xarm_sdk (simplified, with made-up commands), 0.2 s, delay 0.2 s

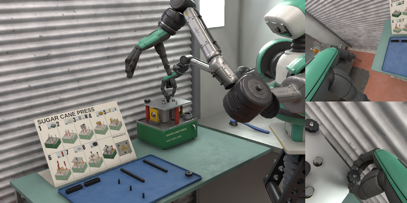R 482 -686 228, -1 0 -100, 90 -43 -1, 24, tips 14 28 124, 24 68 125, 6 66 125, -10 40 63, -21 39 57. L 504 207 526, 0 0 -100, -100 0 0, 96, tips 15 12 123, 21 -106 124, 4 -106 125, -13 -107 122, -28 -104 102. Base. Camera 404 1315 739, 8 -96 -26, -100 -8 -4
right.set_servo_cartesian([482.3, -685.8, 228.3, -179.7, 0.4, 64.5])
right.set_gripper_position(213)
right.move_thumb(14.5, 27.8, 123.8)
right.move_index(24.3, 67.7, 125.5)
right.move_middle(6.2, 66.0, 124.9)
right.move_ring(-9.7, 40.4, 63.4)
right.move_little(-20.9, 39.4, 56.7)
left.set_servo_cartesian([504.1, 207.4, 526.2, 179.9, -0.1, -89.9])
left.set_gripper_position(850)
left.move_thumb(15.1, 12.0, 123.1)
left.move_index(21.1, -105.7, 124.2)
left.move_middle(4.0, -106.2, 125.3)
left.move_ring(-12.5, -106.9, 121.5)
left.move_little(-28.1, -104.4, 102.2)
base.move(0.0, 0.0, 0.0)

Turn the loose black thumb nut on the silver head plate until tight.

right.set_servo_cartesian([483.9, -684.7, 227.8, -180.0, 0.1, 14.7])
right.set_gripper_position(83)
right.move_thumb(16.3, 42.8, 119.7)
right.move_index(23.0, 58.0, 123.2)
right.move_middle(5.9, 58.9, 122.3)
right.move_ring(-9.7, 40.4, 59.8)
right.move_little(-20.6, 39.7, 53.8)
left.set_servo_cartesian([504.5, 207.5, 526.1, 179.9, -0.1, -89.9])
base.move(0.1, 0.0, 0.0)
